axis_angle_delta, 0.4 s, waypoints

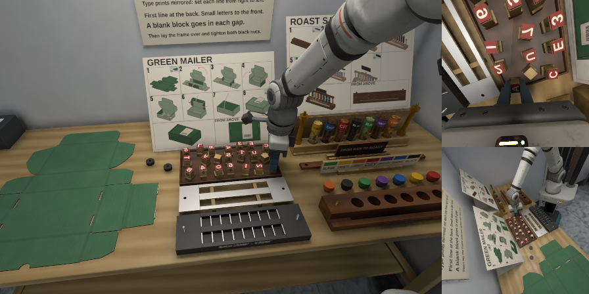R 527 -185 33, -1 0 -100, 66 -75 0, 18. Base. Camera 226 261 521, 60 -49 -63, -64 -77 -1

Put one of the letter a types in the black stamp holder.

position: -0.1 0.2 5.1; rotation: -0.01 -0.02 1.00 5.0; gripper: 0.0
base: 0.0 0.0 0.0
